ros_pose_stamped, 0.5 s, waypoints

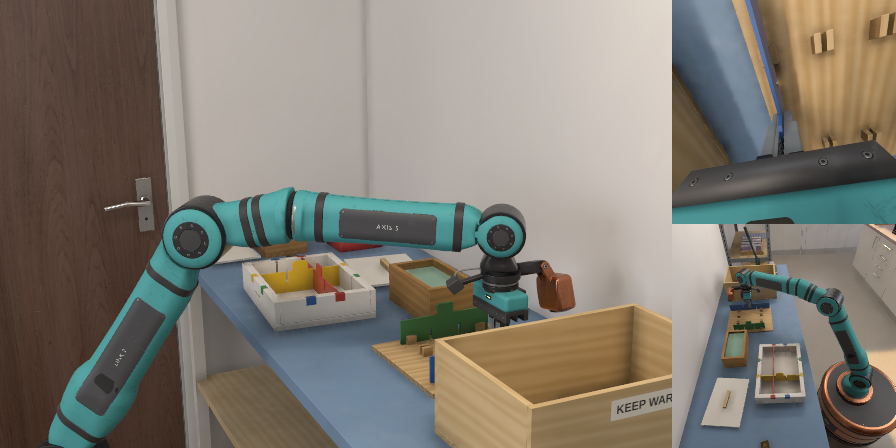R 902 -221 53, 0 0 -100, -32 95 0, 4. Base. Camera 521 -1769 703, 6 97 -25, 100 -7 -3
pose: {position: {x: 0.9017, y: -0.2214, z: 0.0527}, orientation: {x: 0.164, y: -0.986, z: -0.001, w: 0.001}}
gripper: {position: 0.0036}
base: {forward: 0.0000, left: 0.0000, turn_left: 0.000}

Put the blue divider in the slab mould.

pose: {position: {x: 0.8730, y: -0.1844, z: 0.1503}, orientation: {x: 0.114, y: -0.994, z: -0.001, w: 0.000}}
gripper: {position: 0.0005}
base: {forward: 0.0000, left: -0.0001, turn_left: 0.000}
